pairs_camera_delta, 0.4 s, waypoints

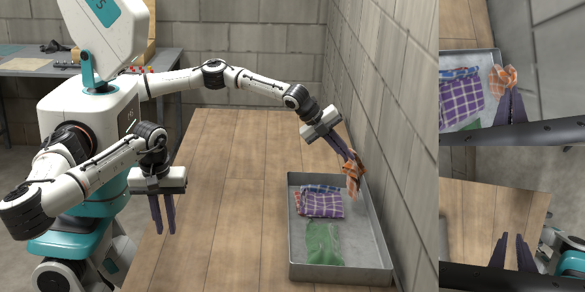R -129 199 1276, 8 85 52, -99 2 12, 20. L 402 34 1624, 67 70 23, 73 -58 -35, 4. Base. Camera 876, 0 -91 -41

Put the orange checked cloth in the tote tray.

R: position x=+0 y=+0 z=+0 | L: position x=+4 y=+5 z=-8 rotation rx=-0.1 ry=+0.1 rz=-0.5 grip=-4 | base forward=+0 left=+0 turn_left=+0.0
